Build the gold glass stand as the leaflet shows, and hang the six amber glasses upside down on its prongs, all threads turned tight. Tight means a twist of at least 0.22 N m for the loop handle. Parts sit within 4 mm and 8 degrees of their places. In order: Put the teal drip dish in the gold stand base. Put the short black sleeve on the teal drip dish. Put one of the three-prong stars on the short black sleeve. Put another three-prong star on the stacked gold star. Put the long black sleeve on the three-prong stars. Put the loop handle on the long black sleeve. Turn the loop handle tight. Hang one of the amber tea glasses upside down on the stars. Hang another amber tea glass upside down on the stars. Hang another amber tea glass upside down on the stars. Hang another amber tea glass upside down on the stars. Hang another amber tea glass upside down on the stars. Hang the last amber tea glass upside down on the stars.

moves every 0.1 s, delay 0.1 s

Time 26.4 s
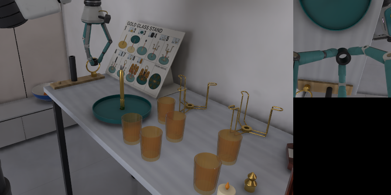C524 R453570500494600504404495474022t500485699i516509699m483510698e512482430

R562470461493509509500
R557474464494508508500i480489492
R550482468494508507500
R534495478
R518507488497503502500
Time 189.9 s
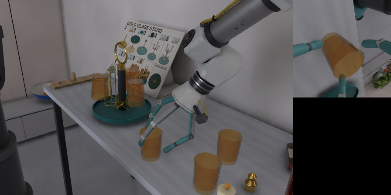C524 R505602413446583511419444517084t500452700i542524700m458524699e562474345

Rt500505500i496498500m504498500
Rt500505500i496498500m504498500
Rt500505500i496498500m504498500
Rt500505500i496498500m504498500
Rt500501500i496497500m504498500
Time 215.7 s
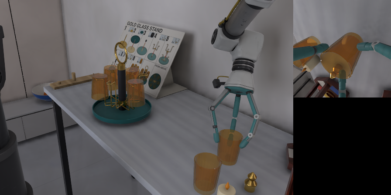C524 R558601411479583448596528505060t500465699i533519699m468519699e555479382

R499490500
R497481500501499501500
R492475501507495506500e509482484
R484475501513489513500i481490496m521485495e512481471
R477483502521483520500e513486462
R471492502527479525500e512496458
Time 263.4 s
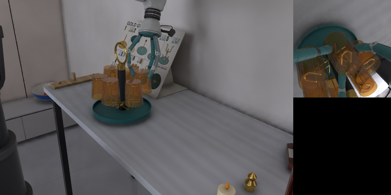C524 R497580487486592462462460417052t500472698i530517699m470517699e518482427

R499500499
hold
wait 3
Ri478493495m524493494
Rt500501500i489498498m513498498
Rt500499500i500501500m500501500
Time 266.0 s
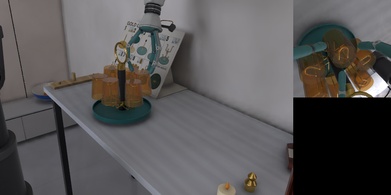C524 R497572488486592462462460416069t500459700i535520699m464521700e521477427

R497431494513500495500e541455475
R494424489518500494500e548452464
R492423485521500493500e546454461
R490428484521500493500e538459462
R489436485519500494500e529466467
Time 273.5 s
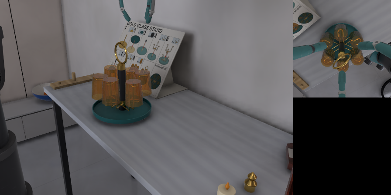C524 R495528483499600500454500411068t500459700i535520699m465520700e544451405

hold
R498499499
hold
hold
hold
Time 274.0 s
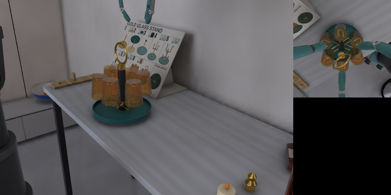C524 R495529483499600500454500411068t500459700i535520699m465520700e544451405

hold
hold
hold
hold
hold
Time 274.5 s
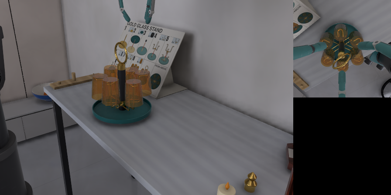C524 R495529483499600500454500411068t500459700i535520699m465520700e544451405

done
